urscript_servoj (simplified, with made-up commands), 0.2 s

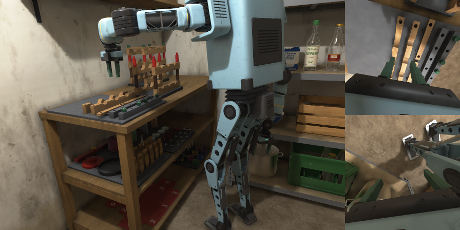R joints -10 17 -45 39 -162 8 -132, -26 -262 432, 6 13 -99, 31 94 14, 110. L joints 84 78 -81 94 87 -86 -50, 404 516 1012, 1 0 -100, -91 -41 0, 41. Torso joints 517. Base. Camera -734 999 1172, 76 -57 -32, -61 -79 -4
right: servoj([-0.1673, 0.2983, -0.7863, 0.6831, -2.8337, 0.1341, -2.3010])
right: rq_move(0)
left: servoj([1.4657, 1.3664, -1.4068, 1.6466, 1.5211, -1.5014, -0.8673])
left: rq_move(161)
set_torso([0.517])
set_base([0.000, 0.000, 0.0000])

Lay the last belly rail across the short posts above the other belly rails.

left: servoj([1.4047, 1.3430, -1.4238, 1.5094, 1.5111, -1.4199, -0.9790])
set_base([0.000, 0.000, 0.0002])
